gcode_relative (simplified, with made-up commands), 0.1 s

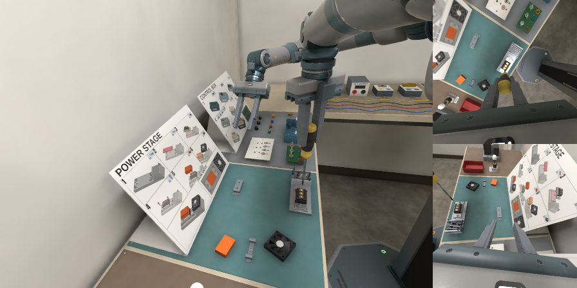R 612 -248 183, 32 56 -77, 87 -50 0, 48. L 462 -20 242, -1 0 -100, -94 -35 1, 29. Camera 679 486 556, 5 -86 -51, -99 1 -10

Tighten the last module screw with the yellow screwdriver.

T2 G91 G1 X1.1 Y4.3 Z-1.7 A0.4 B-0.2 C11.7 S18.0
